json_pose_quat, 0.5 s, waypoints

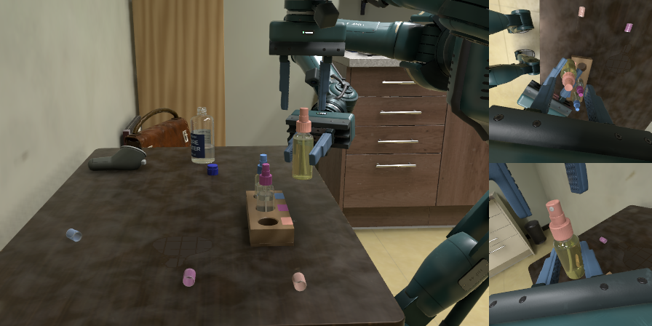R 435 6 892, 61 75 -26, 77 -63 -1, 31. L 435 4 979, 1 -3 -100, 96 -26 2, 46. Base. Camera 693 735 1111, -21 -93 -29, -98 22 0
{"right": {"position": [0.435, 0.006, 0.892], "rotation": [0.265, -0.717, -0.337, -0.549], "gripper": 0.031}, "left": {"position": [0.435, 0.004, 0.979], "rotation": [0.013, 0.795, 0.607, -0.003], "gripper": 0.046}, "base": [0.000, 0.000, 0.000]}

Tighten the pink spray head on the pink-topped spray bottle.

{"right": {"gripper": 0.023}, "left": {"position": [0.433, 0.006, 0.976], "rotation": [0.003, 0.778, 0.628, 0.003]}}
